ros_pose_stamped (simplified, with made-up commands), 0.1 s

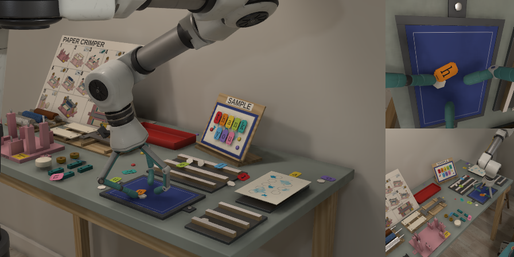R 418 -7 -3, 27 -13 -96, 85 -43 30, 46, tips 0 -30 167, 26 15 167, -25 14 167. Base. Camera -344 -830 510, 71 64 -29, 67 -74 0
pose: {position: {x: 0.4181, y: -0.0070, z: -0.0028}, orientation: {x: 0.842, y: 0.518, z: 0.080, w: 0.127}}
gripper: {position: 0.0461}
thumb: {thumb_x: 0.0000, thumb_y: -0.0296, thumb_z: 0.1674}
index: {index_x: 0.0257, index_y: 0.0150, index_z: 0.1673}
middle: {middle_x: -0.0250, middle_y: 0.0144, middle_z: 0.1672}
base: {forward: 0.0000, left: 0.0000, turn_left: 0.000}

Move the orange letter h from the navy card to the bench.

pose: {position: {x: 0.4259, y: -0.0026, z: -0.0028}, orientation: {x: 0.842, y: 0.518, z: 0.080, w: 0.127}}
gripper: {position: 0.0468}
thumb: {thumb_x: 0.0000, thumb_y: -0.0297, thumb_z: 0.1674}
index: {index_x: 0.0263, index_y: 0.0149, index_z: 0.1680}
middle: {middle_x: -0.0254, middle_y: 0.0141, middle_z: 0.1673}
